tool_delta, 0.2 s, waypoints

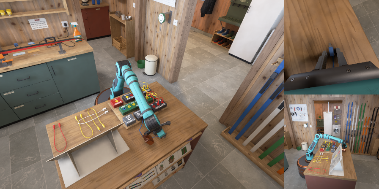R 196 963 627, 44 87 20, 41 0 -91, 30. Base. Camera 979, 3 67 74, 100 -4 0

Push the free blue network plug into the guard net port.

R501500499501499499470 B500499500
